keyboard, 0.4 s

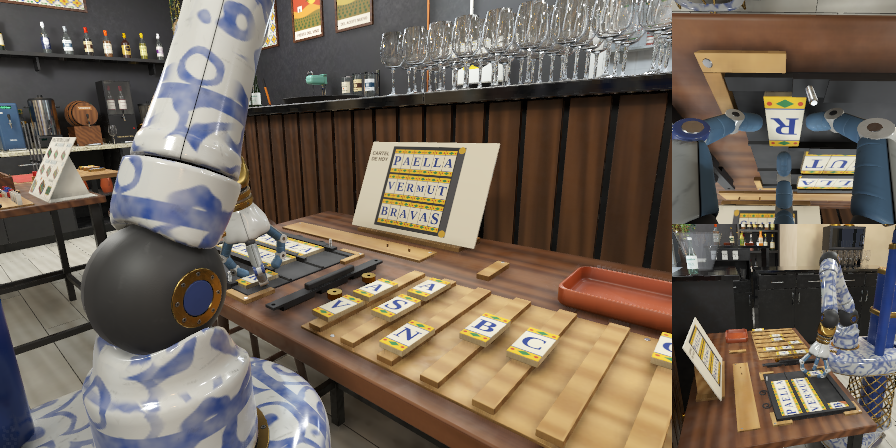R -155 290 749, 18 97 17, -28 -12 95, 53, tips 0 -34 136, 30 17 136, -30 17 136. Base. Camera 291, -1 25 97, 100 4 0

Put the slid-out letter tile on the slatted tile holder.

> f1 x11 thumb 0 5 -3 index -6 -3 -4 middle 5 -3 -3
